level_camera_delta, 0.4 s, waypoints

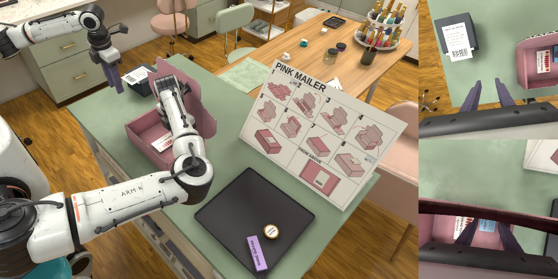R -89 733 658, 10 99 10, 69 0 -72, 57. L -341 641 855, 3 100 3, 69 0 -72, 40. Base. Camera 776, 0 74 68, 100 0 0

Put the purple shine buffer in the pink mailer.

R514435453499528504497 L500500500500500499500 B500500500
